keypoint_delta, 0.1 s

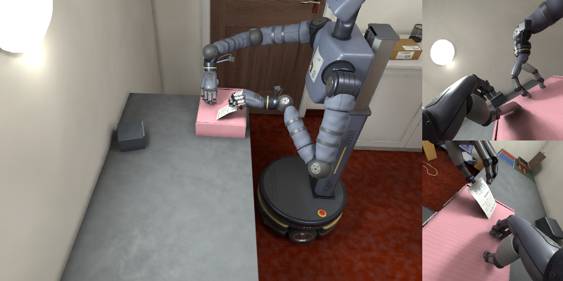R 27 980 1290, 14 99 7, -16 9 -98, 40, tips 15 20 124, 21 74 125, 4 75 125, -13 75 122, -28 77 109. L 114 919 1166, -74 65 16, 65 76 -5, 30, tips 15 -24 124, 21 -69 125, 4 -68 125, -13 -69 122, -28 -71 109. Base. Camera 1879, 1 70 71, 100 -1 0

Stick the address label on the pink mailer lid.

R498506501503499506501501497t500501500i500499500m499504502r500500500l500499500 L494493486506507497499501500t500501500i500499500m500498500r500499500l500499500 B500500500
